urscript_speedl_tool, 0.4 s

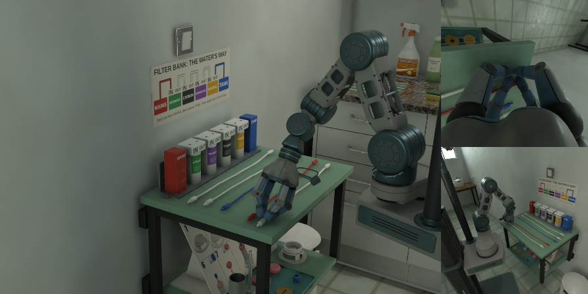R 132 693 1371, -38 84 -39, -87 -46 -16, 11, tips 0 -15 157, 14 0 157, 0 14 157, -14 0 157. Camera 719, 0 34 94, 100 -1 0

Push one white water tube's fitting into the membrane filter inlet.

speedl(in_tool([0.000, 0.000, 0.008, 0.00, 0.00, 0.00]), a=5)
rq_move(236)
set_thumb([0.000, 0.000, 0.000])
set_index([0.000, 0.000, 0.000])
set_middle([0.000, 0.000, 0.000])
set_ring([0.000, 0.000, 0.000])
